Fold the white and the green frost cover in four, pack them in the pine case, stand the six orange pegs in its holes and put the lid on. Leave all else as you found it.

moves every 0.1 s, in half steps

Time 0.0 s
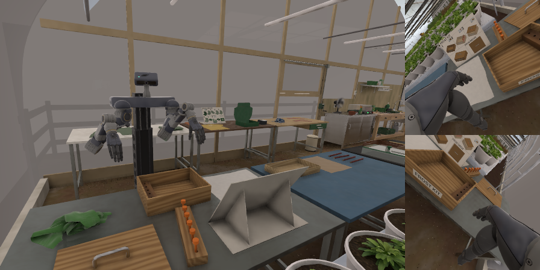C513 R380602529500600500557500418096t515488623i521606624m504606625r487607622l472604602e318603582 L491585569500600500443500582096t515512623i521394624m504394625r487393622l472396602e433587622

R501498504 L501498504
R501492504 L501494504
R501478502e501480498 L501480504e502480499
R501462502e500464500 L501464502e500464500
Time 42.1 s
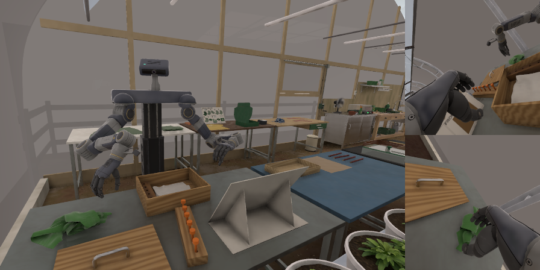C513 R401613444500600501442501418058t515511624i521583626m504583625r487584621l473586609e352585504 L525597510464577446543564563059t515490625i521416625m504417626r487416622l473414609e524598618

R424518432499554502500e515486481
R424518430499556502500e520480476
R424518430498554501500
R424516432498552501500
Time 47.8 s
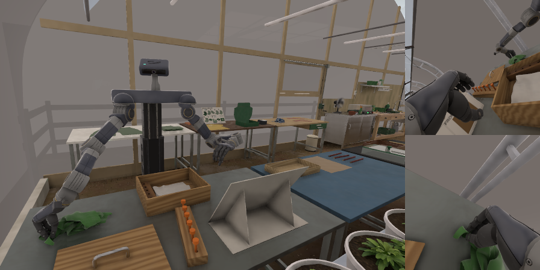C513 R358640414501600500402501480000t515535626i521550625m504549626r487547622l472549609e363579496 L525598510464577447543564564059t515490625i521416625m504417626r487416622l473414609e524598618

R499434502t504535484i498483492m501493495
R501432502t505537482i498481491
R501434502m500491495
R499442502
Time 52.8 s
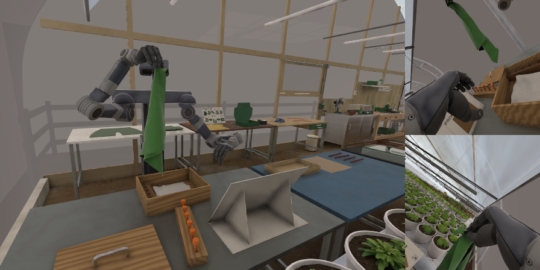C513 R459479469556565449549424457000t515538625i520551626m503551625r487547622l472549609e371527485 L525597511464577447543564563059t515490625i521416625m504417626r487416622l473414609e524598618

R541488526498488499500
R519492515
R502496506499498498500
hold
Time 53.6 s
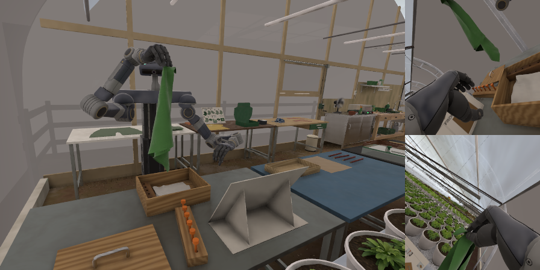C513 R465478472560564452550423460000t515538625i520551626m503551625r487547622l472549609e375526485 L525598511464577447543564563059t515490625i521416625m504417626r487416622l473414609e524598618

hold
hold
hold
hold
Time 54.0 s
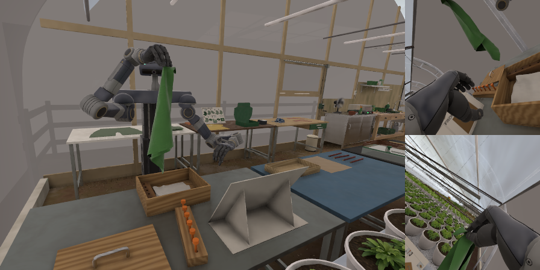C513 R464478472560564452550423460000t515538625i520551626m503551625r487547622l472549609e375526485 L525598511464577447543564563059t515490625i521416625m504417626r487416622l473414609e524598618

hold
hold
hold
hold
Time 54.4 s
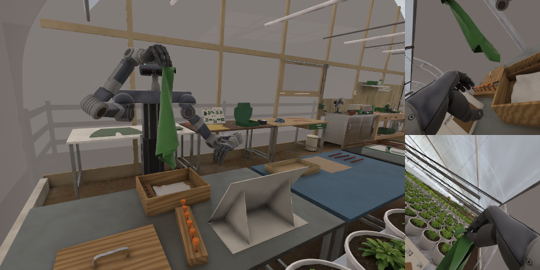C513 R465478472560564452550423460000t515538625i520551626m503551625r487547622l472549609e375526485 L525598511464577447543564563059t515490625i521416625m504417626r487416622l473414609e524598618

hold
hold
hold
hold
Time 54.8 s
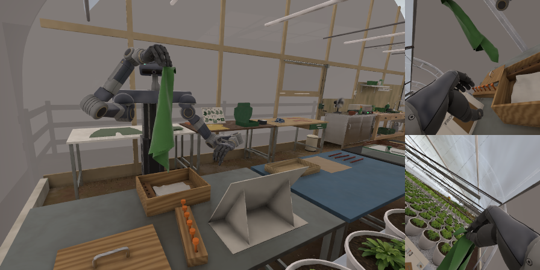C513 R464478472560564452550423460000t515538625i520551626m503551625r487547622l472549609e375526485 L525598511464577447543564563059t515490625i521416625m504417626r487416622l473414609e524598618

hold
hold
hold
hold
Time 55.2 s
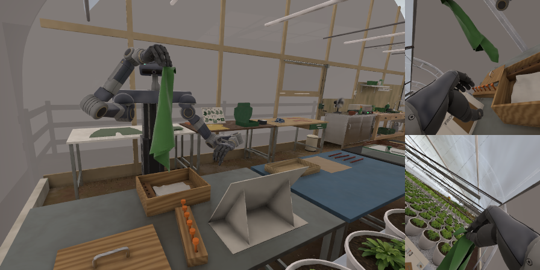C513 R464478472560564452550423460000t515538625i520551626m503551625r487547622l472549609e375526485 L525598511464577447543564563059t515490625i521416625m504417626r487416622l473414609e524598618

hold
hold
hold
hold
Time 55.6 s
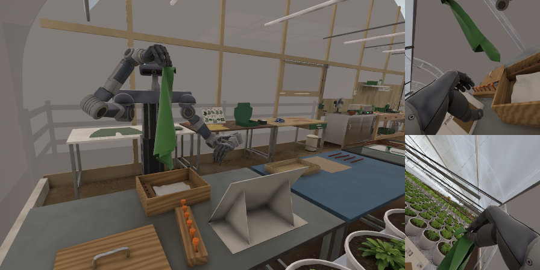C513 R464478472560564452550423460000t515538625i520551626m503551625r487547622l472549609e375526485 L525598511464577447543564563059t515490625i521416625m504417626r487416622l473414609e524598618

hold
hold
hold
hold
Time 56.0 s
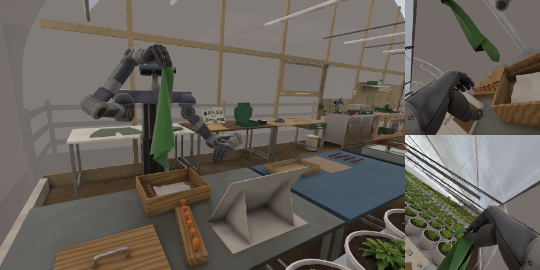C513 R464478472560564452550423460000t515538625i520551626m503551625r487547622l472549609e375526485 L525598511464577447543564563059t515490625i521416625m504417626r487416622l473414609e524598618

hold
hold
hold
hold
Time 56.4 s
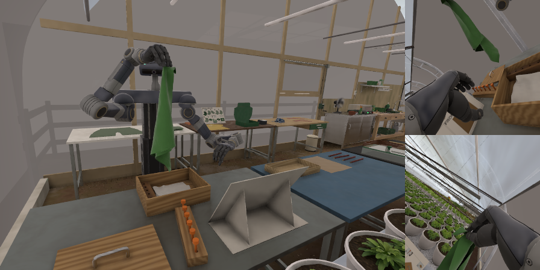C513 R464478472560564452550423460000t515538625i520551626m503551625r487547622l472549609e375526485 L525598511464577447543564563059t515490625i521416625m504417626r487416622l473414609e524598618

hold
hold
hold
hold
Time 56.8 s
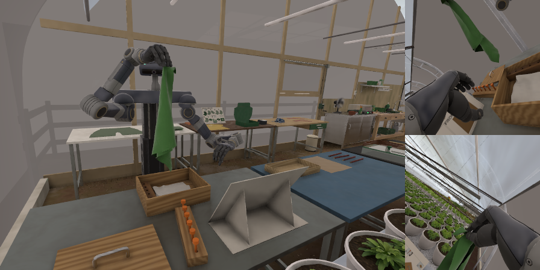C513 R464478472560564452550423460000t515538625i520551626m503551625r487547622l472549609e375526485 L525598511464577447543564563059t515490625i521416625m504417626r487416622l473414609e524598618

hold
hold
hold
hold
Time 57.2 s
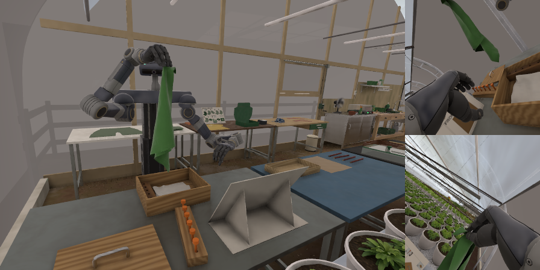C513 R464478472560564452550423460000t515538625i520551626m503551625r487547622l472549609e375526485 L525598511464577447543564563059t515490625i521416625m504417626r487416622l473414609e524598618

hold
Re513512496
Re536520494
Re542522494
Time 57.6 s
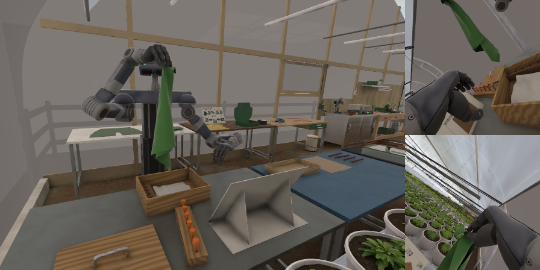C513 R464478472560564452550423460000t515538625i520551626m503551625r487547622l472549609e379528484 L525597511464577447543564563059t515490625i521416625m504417626r487416622l473414609e524598618

hold
hold
hold
hold
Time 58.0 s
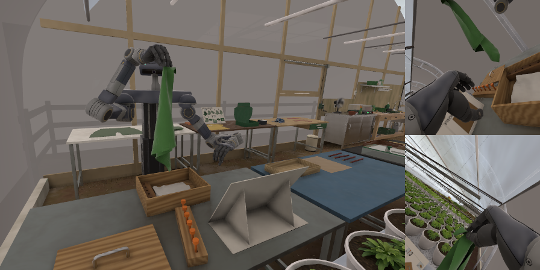C513 R465478472560564452550423460000t515538625i520551626m503551625r487547622l472549609e381529484 L525598511464577447543564564059t515490625i521416625m504417626r487416622l473414609e524598618

B499503500
B497511500
B494521500
B491531501
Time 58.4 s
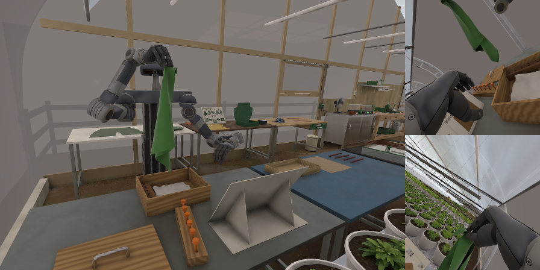C513 R466478474560564452550423460000t515538625i520551626m503551625r487547622l472549609e385529487 L528597513465577447543564564059t515490625i521416625m504417626r487416622l473414609e528598621

B489539501
B487547501
B485553501
B483558501
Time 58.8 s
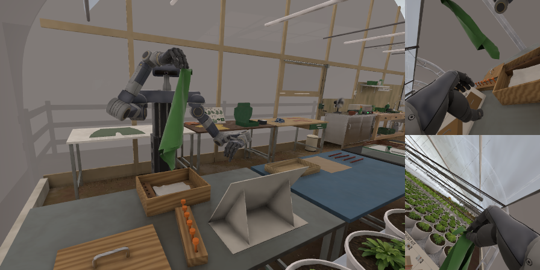C513 R484478489560564452550423460000t515538625i520551626m503551625r487547622l472549609e401529501 L544597528465577446543564564059t515490625i521416625m504417626r487416622l473414609e543598635

B483560502
B483562502
B482562501
B482561501
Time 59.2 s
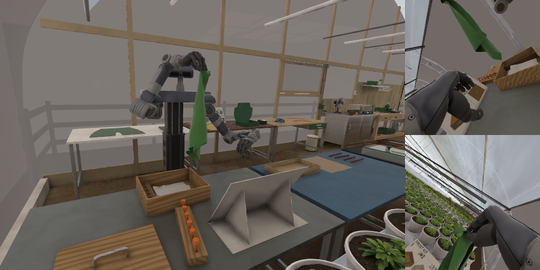C513 R503478506560564453551423460000t515538625i520551626m503551625r487547622l472549609e422529520 L563597545465577446542564564059t515490625i521416625m504417626r487416622l473414609e564598655

B484558502
B485554502
B487547501
B489540500
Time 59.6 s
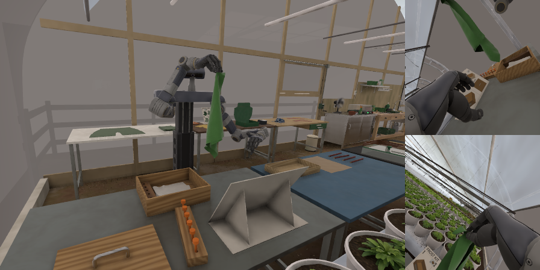C513 R525478526560564453551423461000t515538625i520551626m503551625r487547622l472549609e441529536 L585598565465576446542564564059t515490625i521416625m504417626r487416622l473414609e583598672

B491531500
B493522501
B496513501
hold
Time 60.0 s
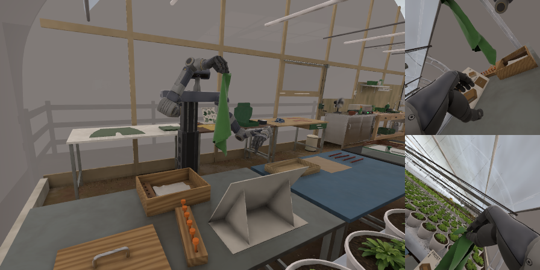C513 R533478533560564453551423461000t515538625i520551626m503551625r487547622l472549609e449530544 L593598572465576446542564564059t515490625i521416625m504417626r487416622l473414609e591598679

hold
hold
hold
R500498508
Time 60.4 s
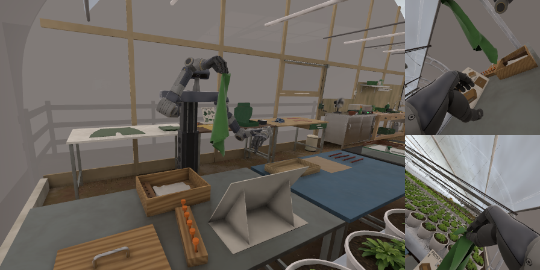C513 R532478532561564453551423460000t515538625i520551626m503551625r487547622l472549609e449529544 L592598572465577446542564564059t515490625i521416625m504417626r487416622l473414609e591598679

hold
hold
hold
hold
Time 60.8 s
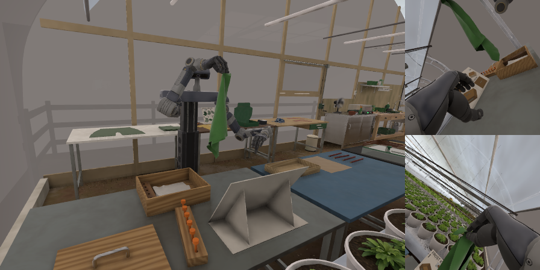C513 R533478533560564453551423461000t515538625i520551626m503551625r487547622l472549609e449529544 L593598572465577446542564564059t515490625i521416625m504417626r487416622l473414609e591598680

hold
hold
hold
hold
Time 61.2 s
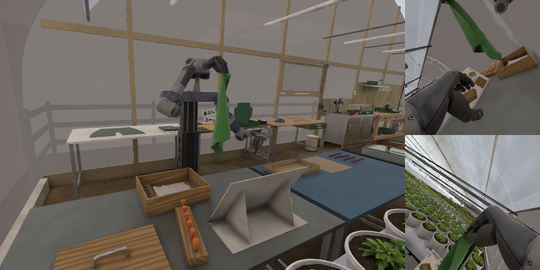C513 R533478533561564453551423461000t515538625i520551626m503551625r487547622l472549609e449529544 L593598572465577446542564564059t515490625i521416625m504417626r487416622l473414609e591598680

hold
hold
hold
hold
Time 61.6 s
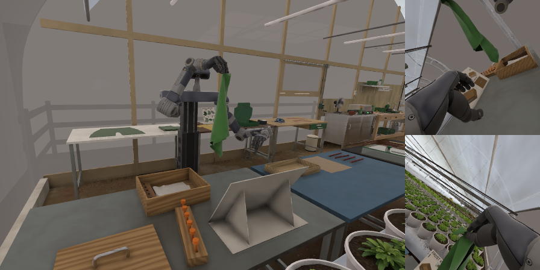C513 R533478533561564453551423461000t515538625i520551626m503551625r487547622l472549609e449529544 L593598572465577446542564564059t515490625i521416625m504417626r487416622l473414609e591598680

hold
hold
hold
hold
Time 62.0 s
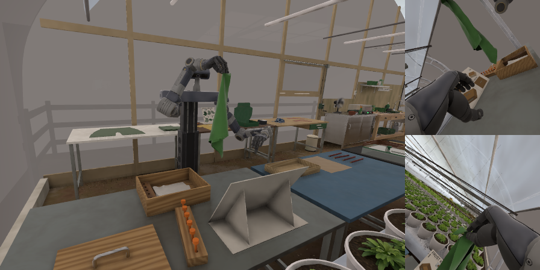C513 R533478533561564453551423461000t515538625i520551626m503551625r487547622l472549609e449529544 L593598572465577446542564564059t515490625i521416625m504417626r487416622l473414609e591598680

hold
hold
hold
hold
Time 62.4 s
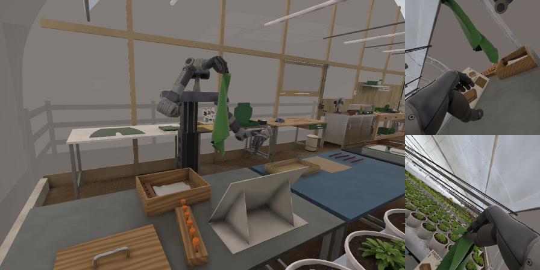C513 R533478533561564453551423461000t515538625i520551626m503551625r487547622l472549609e449529544 L593598572465577446542564564059t515490625i521416625m504417626r487416622l473414609e591598680

hold
hold
hold
hold
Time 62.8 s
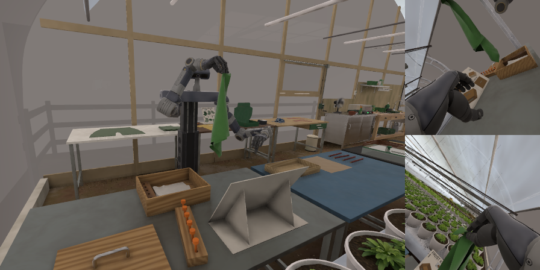C513 R533478533561564453551423461000t515538625i520551626m503551625r487547622l472549609e449529544 L593598572465577446542564564059t515490625i521416625m504417626r487416622l473414609e591598680

hold
hold
hold
hold
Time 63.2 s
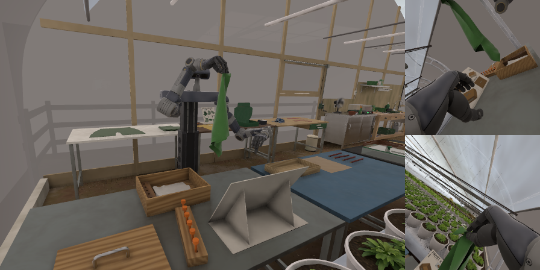C513 R533478533561564453551423461000t515538625i520551626m503551625r487547622l472549609e449529544 L593598572465577446542564564059t515490625i521416625m504417626r487416622l473414609e591598680

hold
hold
hold
hold
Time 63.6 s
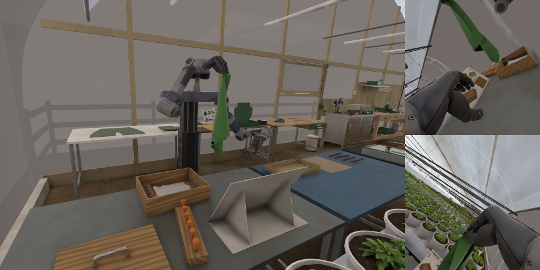C513 R533478533561564453551423461000t515538625i520551626m503551625r487547622l472549609e449529544 L593598572465577446542564564059t515490625i521416625m504417626r487416622l473414609e591598680

hold
hold
hold
hold
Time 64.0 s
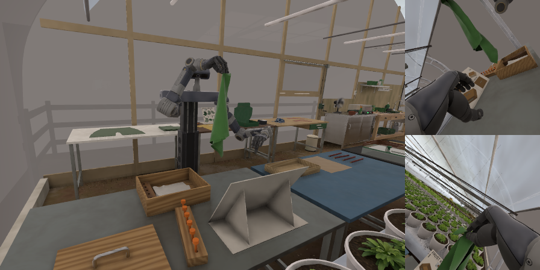C513 R533478533561564453551423461000t515538625i520551626m503551625r487547622l472549609e449529544 L593598572465577446542564564059t515490625i521416625m504417626r487416622l473414609e591598680

hold
hold
R497498503e543524498
Re584540501
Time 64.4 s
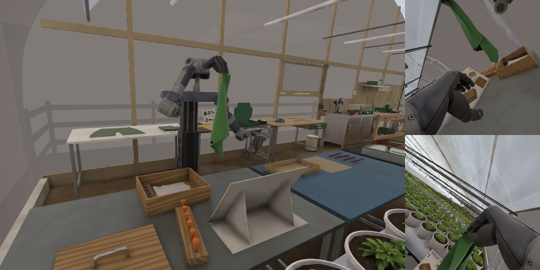C513 R532478533560564453551423461000t515538625i520551626m503551625r487547622l472549609e453531544 L593597572465577446542564564059t515490625i521416625m504417626r487416622l473414609e591598680

Re603542510
Re601536519
Re595526527
R497500503e593524534
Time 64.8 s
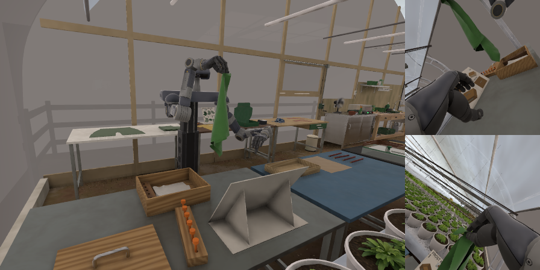C513 R533478533561564453551423461000t515538625i520551626m503551625r487547622l472549609e474539547 L593598572465577446542564564059t515490625i521416625m504417626r487416622l473414609e591598680

Re593518542
Re587508548
Re585500557
Re580494562
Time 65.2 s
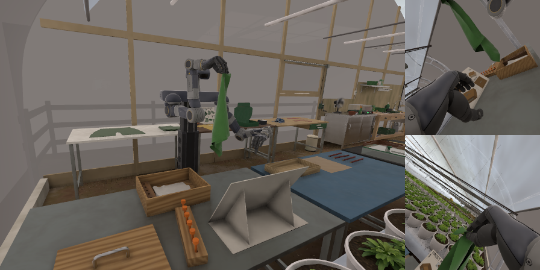C513 R533478533561564453551423461000t515538625i520551626m503551625r487547622l472549609e494541558 L593598572465577446542564564059t515490625i521416625m504417626r487416622l473414609e591598680

Re573488566
R497500503e566486569
Re561482574
Re554470578
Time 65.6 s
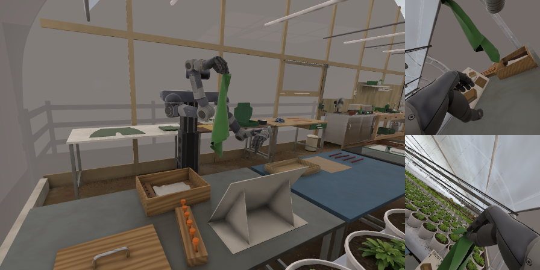C513 R533478533561564453550423461000t515538625i520551626m503551625r487547622l472549609e509537574 L593597572465577446542564564059t515490625i521416625m504417626r487416622l473414609e591598680

Re546464580
Re538460583
R496500501501506502500e527466571 L494496500501500504500t500505500i500495500m500494500r500494500l500495499
R493502504501514502500e516494541 L486490496505498511500
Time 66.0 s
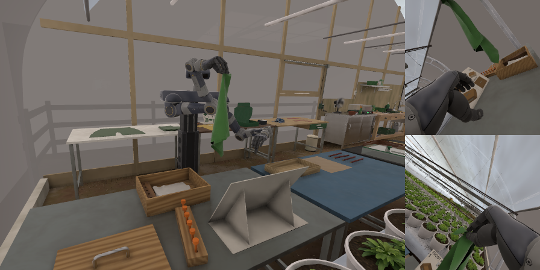C513 R533478533560564452550423460000t515538625i520551626m503551625r487547622l472549609e518530591 L593597572464576446541565564061t515491625i521415625m504415626r487415622l473413609e591598679

R489504505500526500500e509520516 L476484488512496519500r500496500l500496500
R487508504500538500500e509540510 L466480483517494529500t500502500
R487508504498544501500e510548512 L461476480519492536500
R486508508498546501500e507544509 L459474481519492538500e502500493
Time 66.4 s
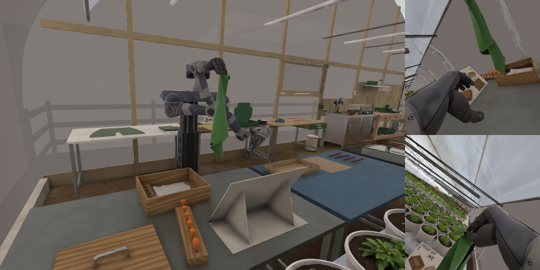C513 R530480533546564439539423449000t515538625i520551626m503551625r487547622l472549609e520536595 L586593569451573453525564573069t515495625i521411625m504411626r487411622l472409609e592597678

R486508510500548500500 L459474481520494540500e507498488
R486508508500548500500 L458474479520494540500e507498488
R487508504500548500500 L458474479520492540500e505498488
R487510504500548500500 L457476479520492540500e504500491
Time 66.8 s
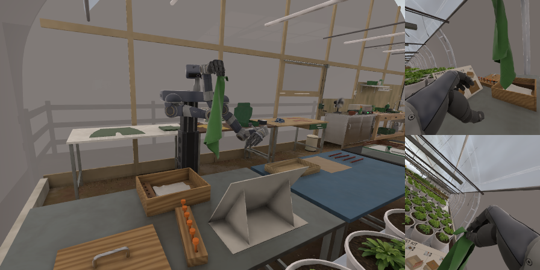C513 R527482534521564426518423438000t516538625i520551626m503551625r487547622l472549609e520544595 L577587564432562461502555583069t515495625i521411625m504411626r487411622l472409609e593596675

R485510504500548500500 L457476479519492538500
R485508504500548500500 L457476479521492538500
R487508504500548500500 L457476481522492540500
R487510504500548500500 L457476481520492540500
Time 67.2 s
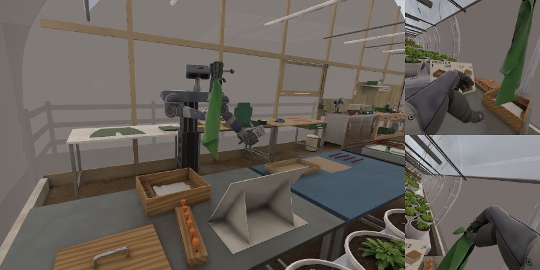C513 R524484535493564424494423436000t516538625i520551626m503551625r487547622l472549609e519548593 L567582560418545465483539590069t515495625i521411625m504411626r487411622l472409609e594596673

R486508502500548500500 L455478482520492540500
R486508502500548500500 L455478482520492540500e508494491
R486508502500548500500i499480491 L455478482519492538500
R486508502500546500500 L458476483519494538500
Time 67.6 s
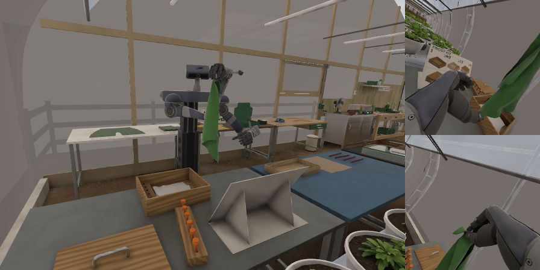C513 R521486535469564430474423441000t516538625i520551626m503550625r487547622l472549609e518546590 L559577556410527465470520593069t515495625i521411625m504411626r487411622l472409609e595595672

R487508499500540500500e500486500 L462480484518494534500
R490506501500530500500e506488515 L469484488514494525500
R492504502501520502500e505490511 L477490494509496516500
R494500502501510502500e502496506
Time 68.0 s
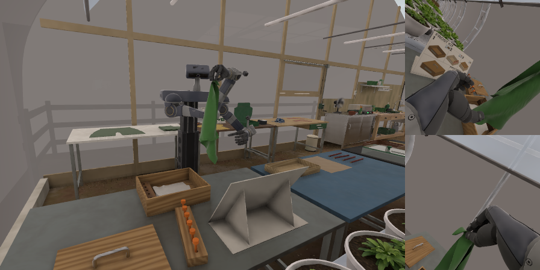C513 R519488535450564441459423451000t517538625i521551626m503550625r487547622l472549609e519544591 L552572552407509463463501593069t515495625i521411625m504411626r487411622l472409609e597593670

L494498502501500502500
R496500501
hold
hold
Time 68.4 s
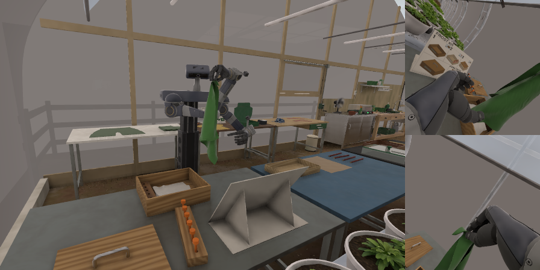C513 R518488535449564442459423452000t517538625i521551626m503550625r487547622l472549609e519543591 L551572552407508463463500593069t515495625i521411625m504411626r487411622l472409609e597593670

hold
hold
hold
hold
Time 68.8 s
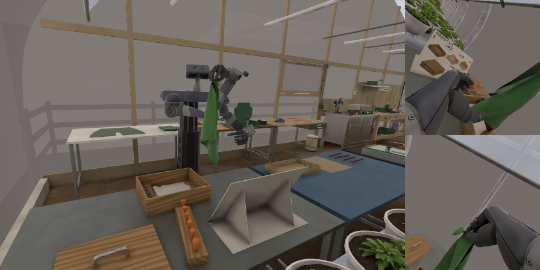C513 R518488535449564442459423451000t517538625i521551626m503550625r487547622l472549609e519543591 L551572552407509463463500593069t515495625i521411625m504411626r487411622l472409609e597594670

hold
hold
hold
hold
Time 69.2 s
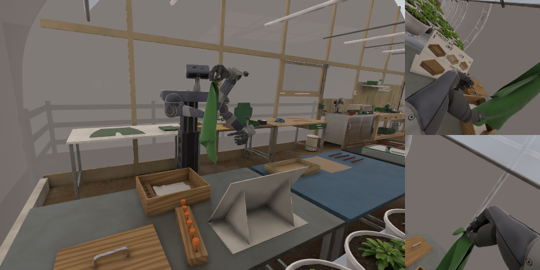C513 R518488535449564442459423451000t517538625i521551626m503550625r487547622l472549609e519543591 L551572552407509463463500593069t515495625i521411625m504411626r487411622l472409609e597594670

hold
hold
hold
hold
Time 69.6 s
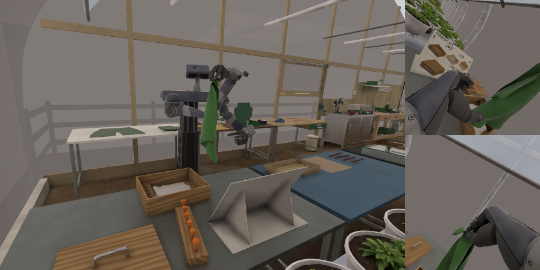C513 R518488535449564442459423451000t517538625i521551626m503550625r487547622l472549609e519543591 L551572552407509463463500593069t515495625i521411625m504411626r487411622l472409609e597594670

hold
hold
hold
hold
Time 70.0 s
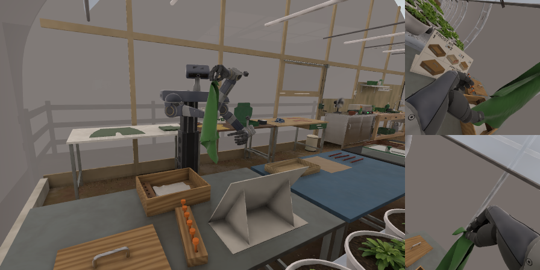C513 R518488535449564442459423451000t517538625i521551626m503550625r487547622l472549609e519543591 L551572552407509463463500593069t515495625i521411625m504411626r487411622l472409609e597594670

hold
hold
hold
hold
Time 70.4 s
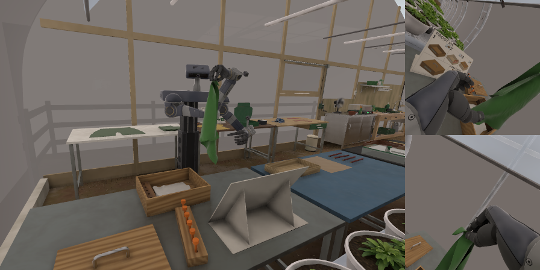C513 R518488535449564442459423451000t517538625i521551626m503550625r487547622l472549609e519543591 L551572552407509463463500593069t515495625i521411625m504411626r487411622l472409609e597594670

hold
hold
hold
hold
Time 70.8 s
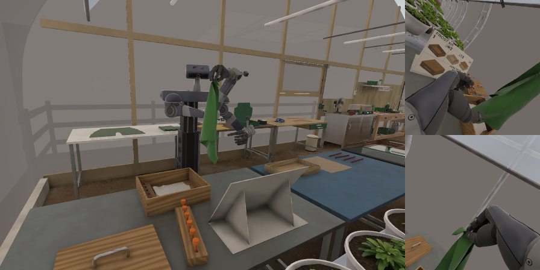C513 R518488535449564442459423451000t517538625i521551626m503550625r487547622l472549609e519543591 L551572552407509463463500593069t515495625i521411625m504411626r487411622l472409609e597594670

L487502485500506500500t500494500i500507500m500507500r500506500l500506501
L477506469500512500500t500489500i500513500m500512500r500512500l500512501
L471508463500514500500t500489500i500513500m500512500r500512500l500512500
L471508463500512500500t500490500i500512500m500512500r500512500l500509499
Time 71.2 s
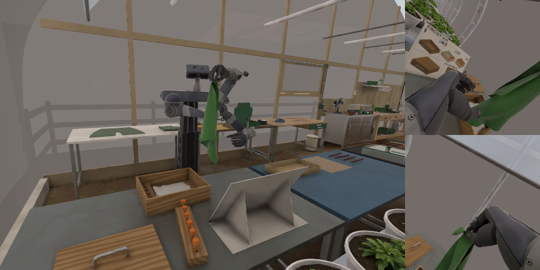C513 R518488535449564442459423451000t517538625i521551626m503550625r487547622l472549609e519543591 L547574546404508472472500596047t515485625i521424625m504423626r487423622l473422609e597594662

L469508465500514500500t500491500i500505500m500506500r500505500l500503500
L469508465499514498500t500492500i500504500m500506500r500506500l500505500
L471506465499512498500t500494499i500505499m500503499e501488446
L472506467500512500500t500498500i500502500m500502500l500502500
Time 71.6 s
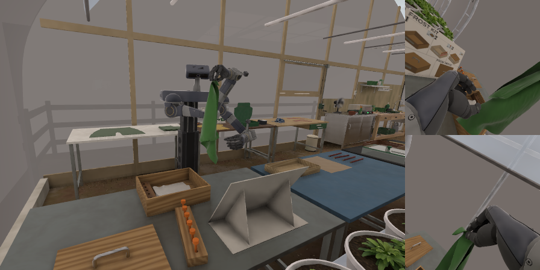C513 R518488535449564442459423451000t517538625i521551626m503550625r487547622l472549609e519544591 L541576538402509482482500598030t515476624i521431625m504430625r487430622l473428609e596592650

L469504473500508500500t501492498i500503499m500503499l500501500
L466502483502504499500t500501500i500499500m499500500
L466500491t500501500
L465498495500500500500i500498501
